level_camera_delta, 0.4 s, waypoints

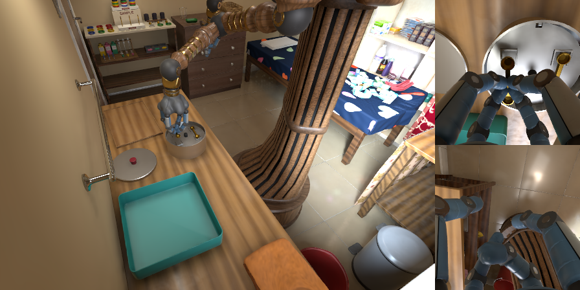R -55 579 1523, -13 99 3, 97 14 -19, 19, tips 0 -64 179, 23 0 179, 0 -26 113, -22 -1 179. L -187 680 851, -3 100 -8, 32 9 94, 4, tips 0 12 175, 11 -2 176, 1 -11 176, -11 4 176. Base. Camera 798, 1 67 74, 100 -1 0

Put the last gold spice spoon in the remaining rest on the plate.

R500500500500500500501t500500500i500500500m500500500r500500500 L500502499501500501496t500483489i472502479m499527479r527497480 B500500500
